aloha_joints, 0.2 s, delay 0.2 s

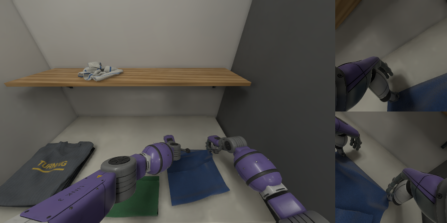R joints 29 29 -19 79 33 -51 0, 535 -263 865, 8 1 -100, 98 18 8, 0, tips 16 44 122, 24 58 126, 4 55 125, -12 50 122. L joints 60 -5 -90 36 -3 -49 98, 596 -18 827, 30 6 -95, -94 -17 -31, 50, tips 16 -14 124, 21 -79 125, 4 -79 125, -13 -79 122. Torso joints 539. Base. Head 0 34. Camera 92 0 1452, 83 0 -56, 0 -100 0
[1.044, -0.090, -1.568, 0.625, -0.047, -0.863, 1.708, 0.52, 0.016, -0.014, 0.124, 0.021, -0.079, 0.125, 0.004, -0.079, 0.125, -0.013, -0.079, 0.122, 0.510, 0.512, -0.335, 1.370, 0.583, -0.883, 0.002, 0.00, 0.016, 0.044, 0.122, 0.024, 0.058, 0.126, 0.004, 0.055, 0.125, -0.012, 0.050, 0.122, 0.539, 0.000, 0.000, 0.000, -0.001, 0.599]

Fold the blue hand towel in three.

[1.064, -0.011, -1.541, 0.791, 0.026, -0.933, 1.620, 0.53, 0.015, -0.014, 0.124, 0.021, -0.079, 0.125, 0.004, -0.079, 0.125, -0.013, -0.080, 0.122, 0.510, 0.512, -0.335, 1.372, 0.582, -0.883, 0.003, 0.00, 0.018, 0.067, 0.110, 0.020, 0.039, 0.118, 0.004, 0.048, 0.121, -0.012, 0.050, 0.122, 0.539, 0.000, 0.000, 0.000, -0.003, 0.598]
